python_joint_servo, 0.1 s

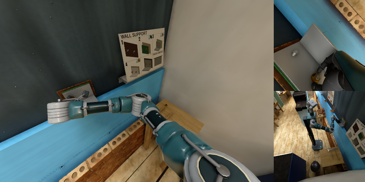R joints 69 13 -74 98 20 -93 -126, 647 68 1154, 98 17 -7, -2 -29 -96, 15, tips 15 26 124, 15 68 125, 6 43 74, -10 40 66, -22 39 60. Torso joints 810. Base. Head -32 40. Camera 127 -47 1541, 65 -40 -65, -53 -85 0
arm.servo_j([1.208, 0.231, -1.286, 1.710, 0.358, -1.615, -2.205])
arm.gripper.move(0.015)
arm.move_thumb(0.015, 0.026, 0.124)
arm.move_index(0.015, 0.068, 0.125)
arm.move_middle(0.006, 0.043, 0.074)
arm.move_ring(-0.010, 0.040, 0.066)
arm.move_little(-0.022, 0.039, 0.060)
torso.move(0.810)
base.move(0.000, 0.000, 0.000)
head.move(-0.556, 0.698)

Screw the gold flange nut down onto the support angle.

arm.servo_j([1.260, 0.193, -1.377, 1.671, 0.327, -1.698, -2.287])
arm.move_thumb(0.015, 0.025, 0.124)
arm.move_index(0.015, 0.067, 0.125)
arm.move_little(-0.021, 0.039, 0.060)
head.move(-0.555, 0.698)
